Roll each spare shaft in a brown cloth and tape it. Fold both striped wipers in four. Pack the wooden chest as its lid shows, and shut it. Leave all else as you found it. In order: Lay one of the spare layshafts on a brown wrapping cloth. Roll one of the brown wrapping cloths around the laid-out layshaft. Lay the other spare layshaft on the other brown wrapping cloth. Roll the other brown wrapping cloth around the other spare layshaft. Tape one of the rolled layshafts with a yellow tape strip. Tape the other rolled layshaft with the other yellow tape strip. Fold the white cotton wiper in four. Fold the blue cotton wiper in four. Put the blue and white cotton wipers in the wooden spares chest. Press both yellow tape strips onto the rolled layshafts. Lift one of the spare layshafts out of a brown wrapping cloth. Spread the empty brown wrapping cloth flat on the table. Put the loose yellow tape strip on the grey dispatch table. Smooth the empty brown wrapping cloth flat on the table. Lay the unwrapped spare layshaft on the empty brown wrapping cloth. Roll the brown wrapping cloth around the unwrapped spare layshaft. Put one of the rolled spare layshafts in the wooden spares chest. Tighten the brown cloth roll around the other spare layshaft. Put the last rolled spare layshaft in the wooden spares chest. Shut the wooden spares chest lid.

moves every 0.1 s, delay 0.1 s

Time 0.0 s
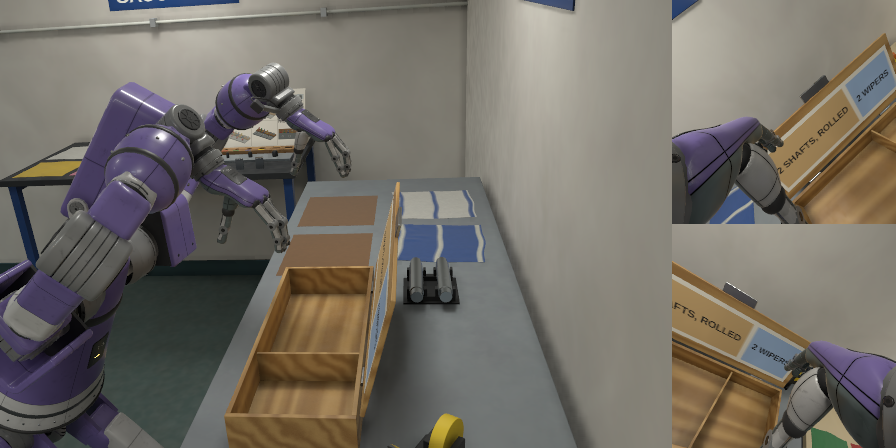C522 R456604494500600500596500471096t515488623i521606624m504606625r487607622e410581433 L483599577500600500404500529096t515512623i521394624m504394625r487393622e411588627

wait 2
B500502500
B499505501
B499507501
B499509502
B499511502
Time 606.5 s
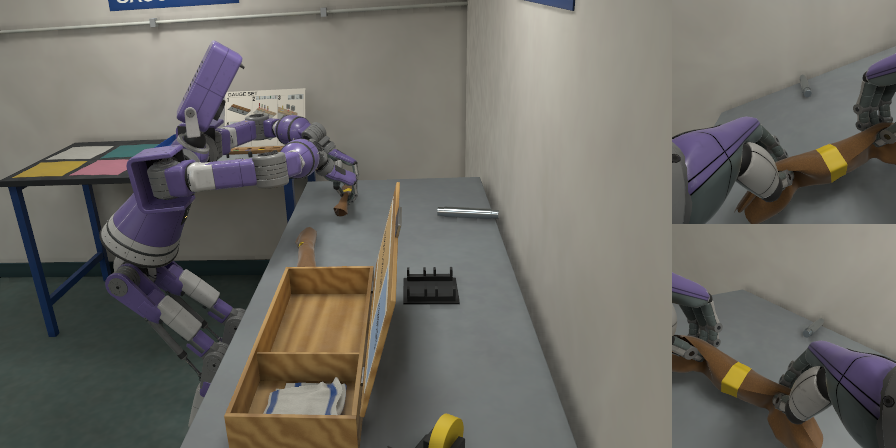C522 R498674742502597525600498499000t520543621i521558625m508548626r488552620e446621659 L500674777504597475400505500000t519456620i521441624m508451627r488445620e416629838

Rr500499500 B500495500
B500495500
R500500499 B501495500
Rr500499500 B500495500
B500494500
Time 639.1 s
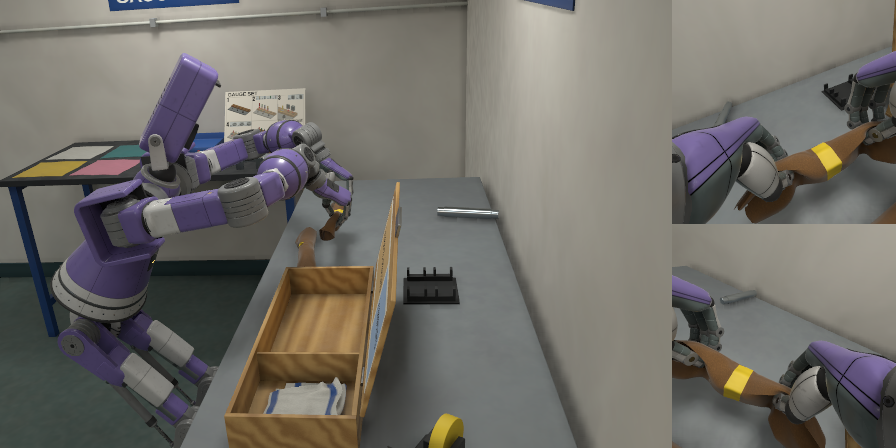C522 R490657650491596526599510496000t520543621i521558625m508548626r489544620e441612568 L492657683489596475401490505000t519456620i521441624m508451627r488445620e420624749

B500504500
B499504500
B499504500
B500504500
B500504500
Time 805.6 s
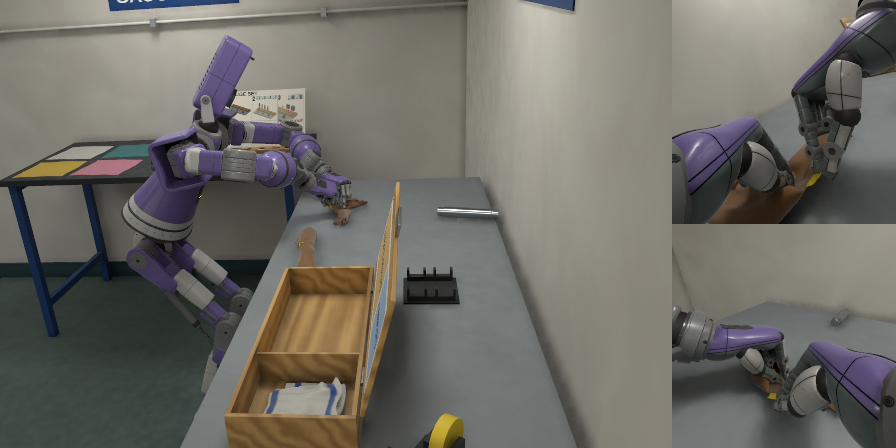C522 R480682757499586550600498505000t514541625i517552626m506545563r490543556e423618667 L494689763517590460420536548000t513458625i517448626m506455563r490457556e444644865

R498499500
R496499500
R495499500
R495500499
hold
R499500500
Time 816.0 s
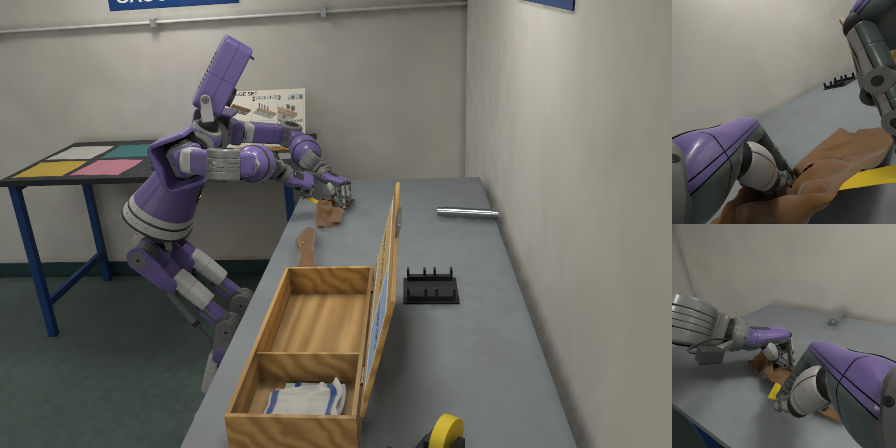C522 R461674756500586550600497505000t514541625i517552626m506545563r490543556e414615660 L494689762517590460420536548000t513458625i517448626m506455563r490457556e443644865

R497496500
R498498500
hold
hold
hold
R499498499
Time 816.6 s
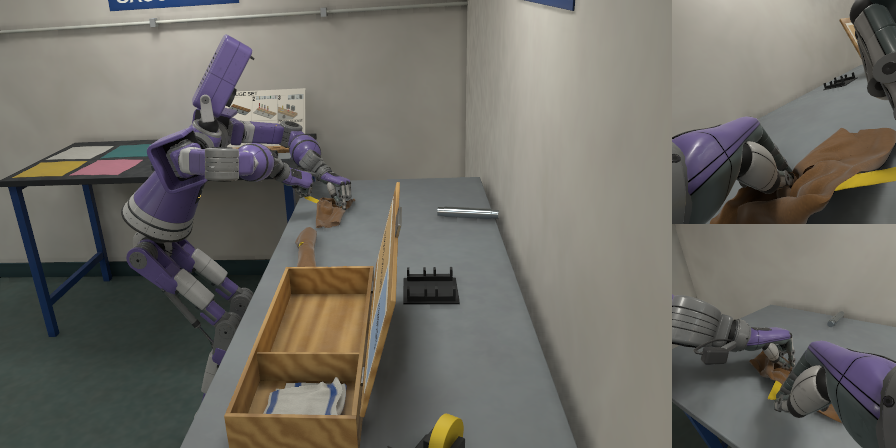C522 R460673756500586550600497505000t514541625i517552626m506545563r490543556e413615660 L494689762517590460420536548000t513458625i517448626m506455563r490457556e443644865

R498497499
R497496498
R498496498
R499498499
hold
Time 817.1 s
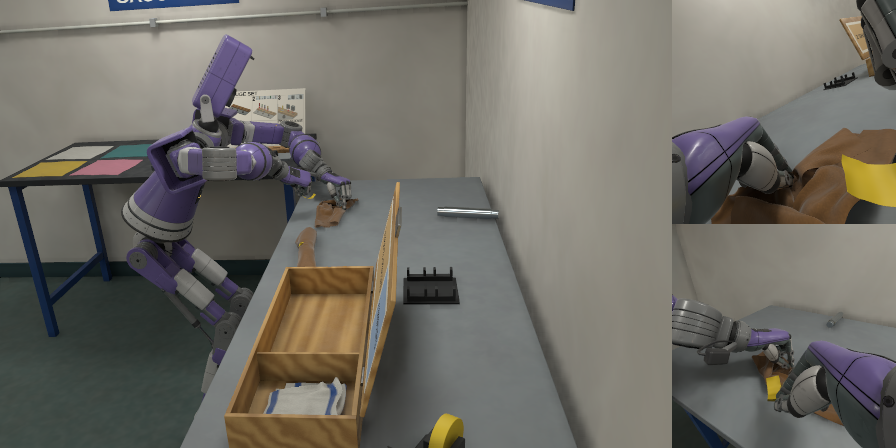C522 R459671755500586551600498505000t514541625i517552626m506545563r490543556e411614659 L494689762517590460420536548000t513458625i517447626m506455563r490457556e443644865

hold
hold
R499498500
R498497499
R497496498
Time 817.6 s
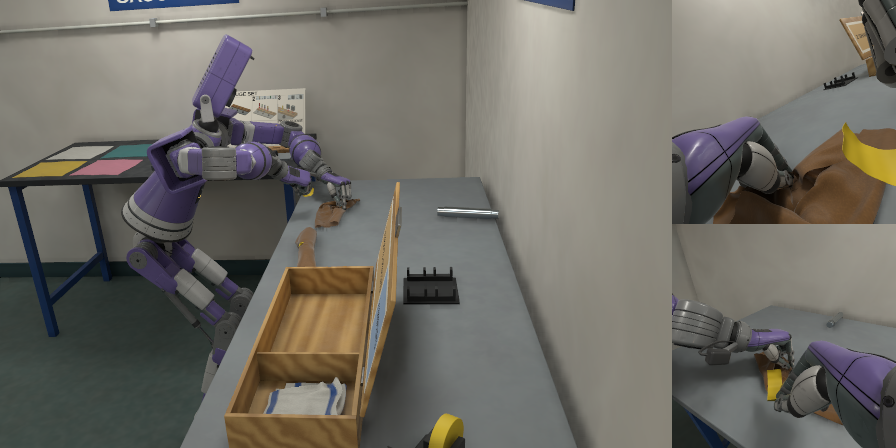C522 R459670755500586550600497505000t514541625i517552626m506545563r490543556e411614659 L494689762517590460420536548000t513458625i517447626m506455563r490457556e443644865

R497497498
hold
hold
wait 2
R499498500
R498497499
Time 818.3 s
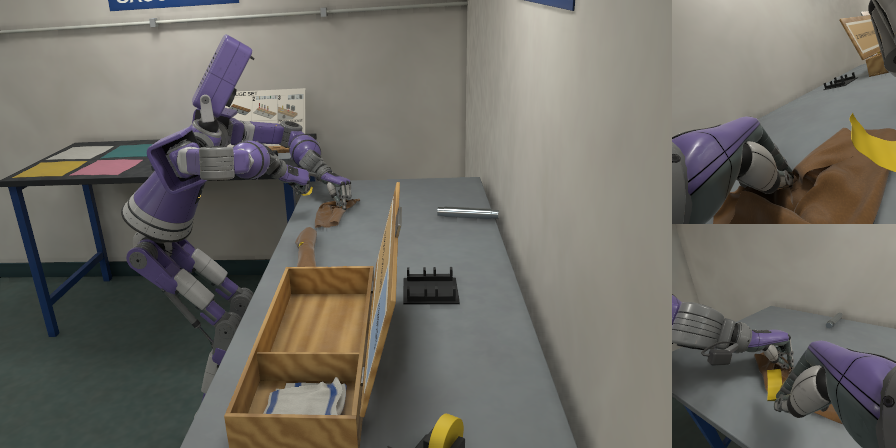C522 R458669754500586550600498505000t514541625i517552626m506545563r490543556e410614658 L494689762517590460420536548000t513458625i517447626m506455563r490457556e443644865

R498496499
R499497499
R500498499
hold
hold
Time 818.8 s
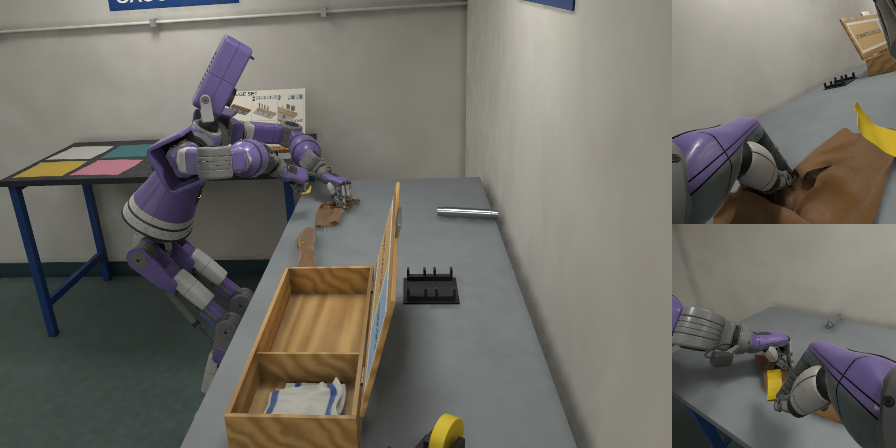C522 R457668754500586550600497505000t514541625i517552626m506545563r490543556e409613658 L494689762517590460420536548000t513458625i517447626m506455563r490457556e443644865

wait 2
R500499496
R500496492
R501494487
R503493483
R509495479500501501500
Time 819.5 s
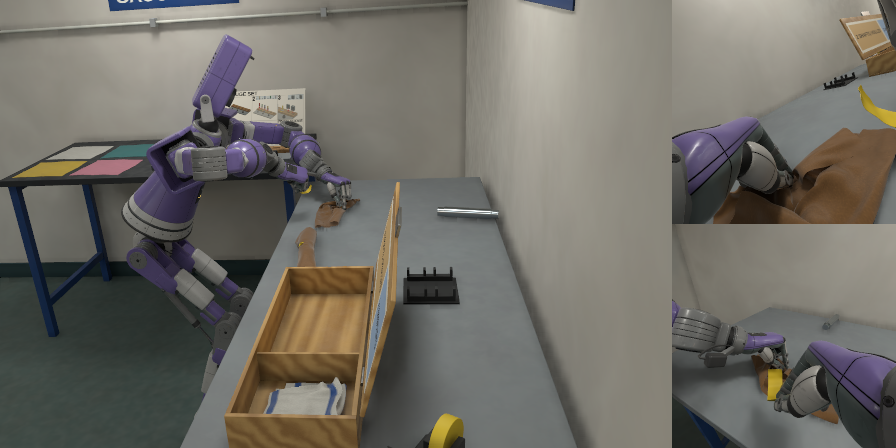C522 R458666749500586551600497505000t514541625i517552626m506545563r490543556e403613655 L494689763517590460420536548000t513458625i517447626m506455563r490457556e443644865

R515498478500503501500
R520500480500504500500e493500497
R523502483500504500500e499497500
R525502485500504500500
R526503487500504500500
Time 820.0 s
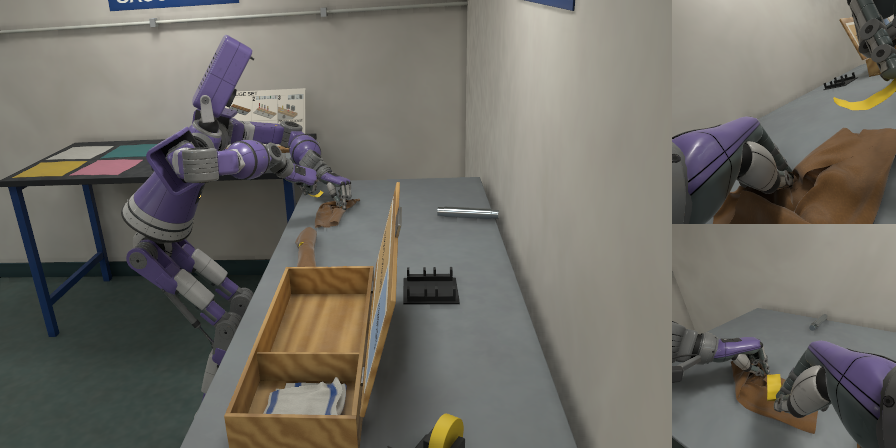C522 R467666740502586551600498500000t514541625i517552626m506545563r490543556e400613653 L494689762517590460420536548000t513458625i517447626m506455563r490457556e444645865

R527503489500504500500
R527504490500504500500
R528503491500504499500
R528503492500504499500e514496507
R528503495500505500500
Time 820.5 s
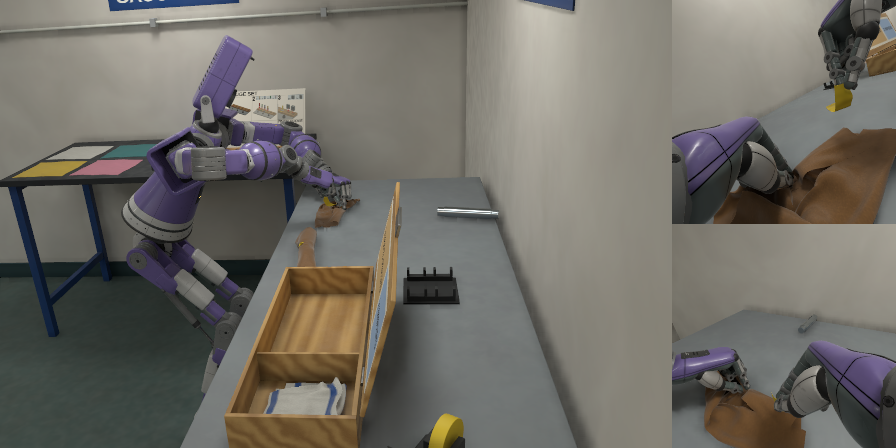C522 R481667736505586551600498493000t514541625i517552626m506545563r490543556e405613656 L494689763517590460420536548000t513458625i517447626m506455563r490457556e444645865

R528503497500506500500
R529504499500507500500
R529504500500506500500
R529503502500506499500
R529503504500507499500
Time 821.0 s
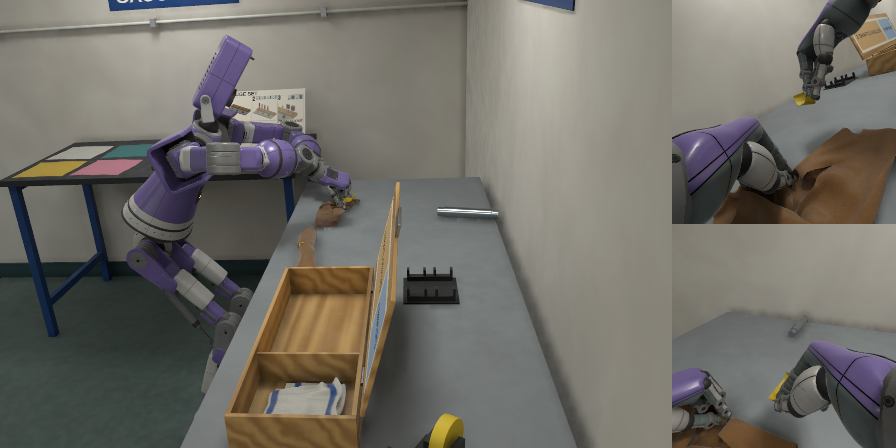C522 R497669736510586550598498482000t514541625i517552626m506545563r490543556e416612663 L494689763517590460420536548000t513458625i517447626m506455563r490457556e444645865

R528503505499507500500
R527504506499507500500e521498517
R527505507500507500500
R527506508500506499500
R526507510500506499500
